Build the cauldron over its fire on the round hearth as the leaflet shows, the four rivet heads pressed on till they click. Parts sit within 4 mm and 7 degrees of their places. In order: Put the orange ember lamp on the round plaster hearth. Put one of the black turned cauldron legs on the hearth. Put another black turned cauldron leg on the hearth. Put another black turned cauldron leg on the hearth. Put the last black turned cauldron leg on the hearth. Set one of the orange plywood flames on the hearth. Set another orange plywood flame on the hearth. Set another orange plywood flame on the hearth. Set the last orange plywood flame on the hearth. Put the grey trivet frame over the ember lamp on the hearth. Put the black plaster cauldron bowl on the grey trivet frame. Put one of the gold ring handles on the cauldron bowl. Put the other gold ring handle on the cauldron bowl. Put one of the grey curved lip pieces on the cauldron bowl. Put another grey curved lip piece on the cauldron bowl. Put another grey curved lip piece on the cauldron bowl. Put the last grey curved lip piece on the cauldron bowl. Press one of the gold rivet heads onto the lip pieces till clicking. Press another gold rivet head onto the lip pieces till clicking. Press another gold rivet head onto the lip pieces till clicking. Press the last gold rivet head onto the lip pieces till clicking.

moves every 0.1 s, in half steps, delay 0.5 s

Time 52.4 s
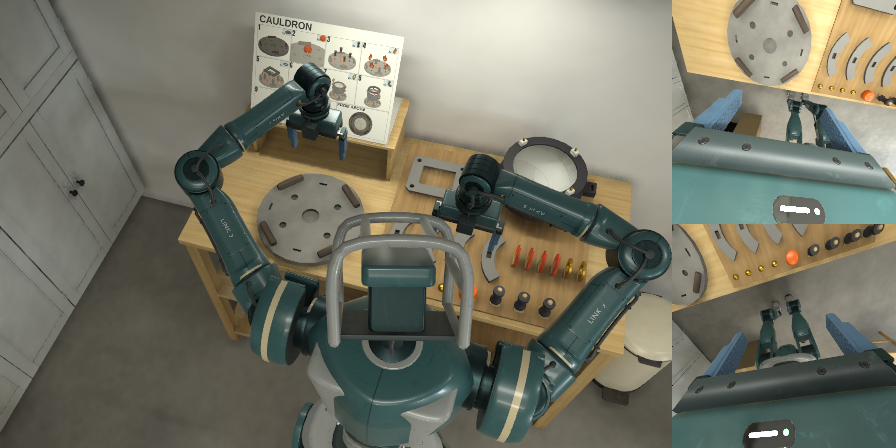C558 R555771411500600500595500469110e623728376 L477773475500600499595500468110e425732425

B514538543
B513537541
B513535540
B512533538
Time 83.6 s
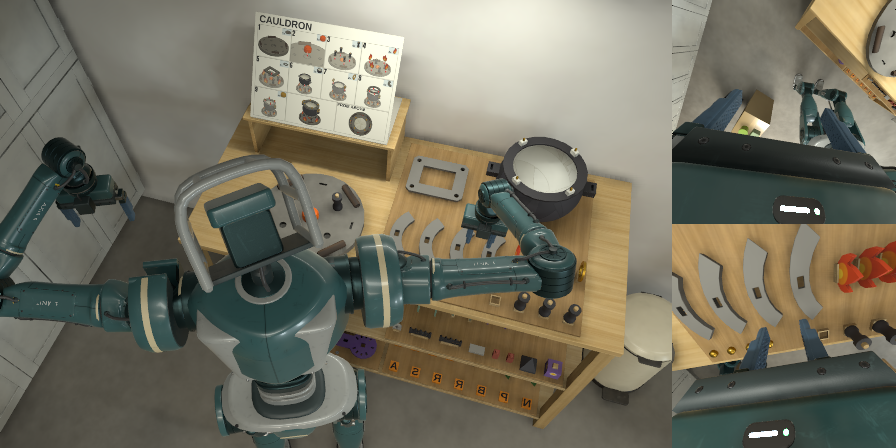C558 R583839448498600499596502472043e594754380 L363773426500600499599500511110e326751369

R541524442
R527532462498500498500
R513530483
R504524496
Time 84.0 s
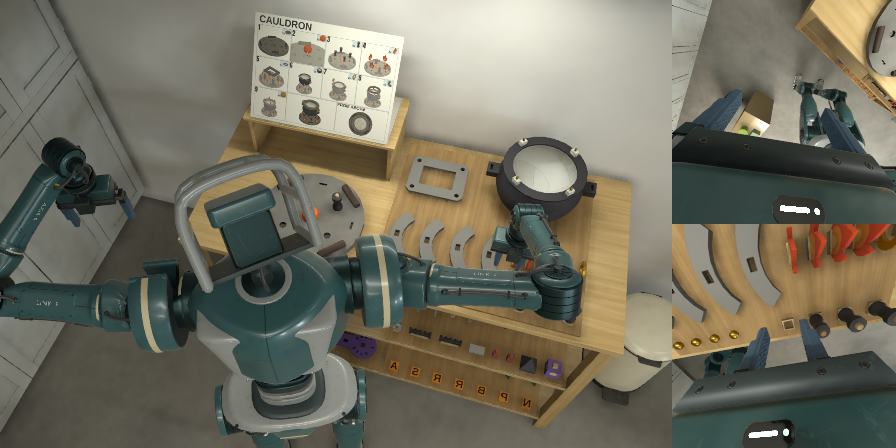C558 R599839431498600500596502472043e592747367 L363773426500600499599500511110e326751369

R500514500
hold
hold
hold
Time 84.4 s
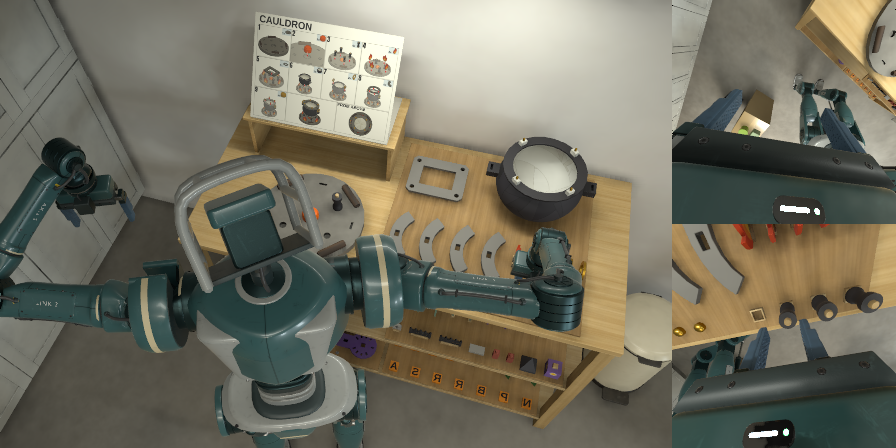C558 R608844418498600499596502472043e590744361 L363773426500600499599500511110e326751369

hold
R498510500
R498522500502498500500e502510502
R498530500e505516508
R500532500
